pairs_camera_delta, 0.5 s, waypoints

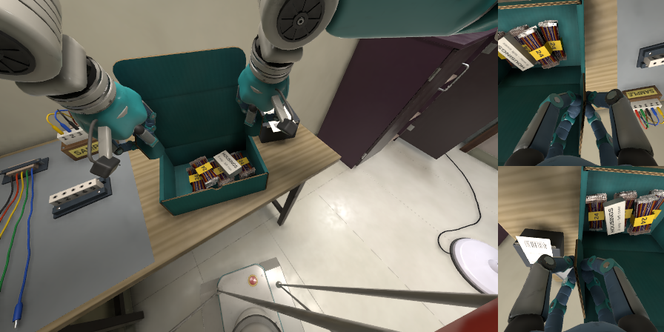R 12 -109 360, -13 26 96, -90 -44 -1, 11, tips 0 -16 122, 8 0 121, 0 9 122, -10 0 123. L -202 -54 321, -10 26 96, -52 81 -27, 8, tips 0 13 121, 6 0 121, 0 -8 121, -10 0 122. Base. Head -17 53. Camera 395, 0 -60 -80

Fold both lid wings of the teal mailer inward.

R: position x=-4 y=+26 z=+0 rotation rx=+5.1 ry=-2.7 rz=+13.0 grip=-11 thumb thumb_x=+0 thumb_y=+11 thumb_z=-6 index index_x=-16 index_y=+0 index_z=-10 middle middle_x=+0 middle_y=-18 middle_z=-12 ring ring_x=+20 ring_y=+0 ring_z=-14 | L: position x=+15 y=+19 z=+3 rotation rx=+10.1 ry=-0.8 rz=-9.6 grip=-8 thumb thumb_x=+0 thumb_y=-10 thumb_z=-4 index index_x=-17 index_y=+0 index_z=-11 middle middle_x=+0 middle_y=+16 middle_z=-9 ring ring_x=+19 ring_y=+0 ring_z=-11 | base forward=-1 left=+0 turn_left=+0.0
